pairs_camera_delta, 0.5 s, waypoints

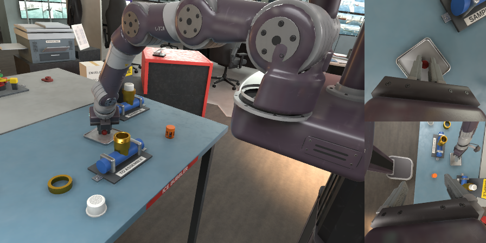R 120 -245 816, -41 91 6, -90 -42 10, 94. L -291 30 930, -27 51 82, 94 -5 34, 20. Base. Camera 490, 11 -89 -44

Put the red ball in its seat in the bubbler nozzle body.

R: position x=+0 y=+0 z=+0 rotation rx=+0.1 ry=+0.0 rz=+0.0 | L: position x=+76 y=-53 z=-141 rotation rx=+0.4 ry=-3.1 rz=-1.2 grip=-5 | base forward=+0 left=+0 turn_left=+0.0
